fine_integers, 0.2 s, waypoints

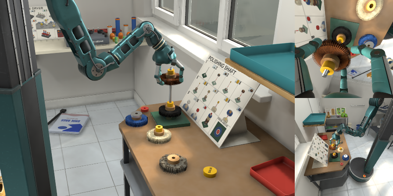R 425 279 215, 7 14 -99, -100 -4 -8, 88, tips 0 -66 152, 25 14 149, -53 31 152. Base. Camera 578 -1120 749, -15 90 -40, 99 16 0
42455,27950,21515,-21629,20697,666,8759,0,-6633,15176,2452,1415,14912,-5339,3082,15225,0,0,0

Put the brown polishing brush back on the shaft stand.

42493,27884,18313,-21438,20519,701,7232,0,-4515,15157,2457,1392,14918,-2438,1882,14926,9,-1,-5
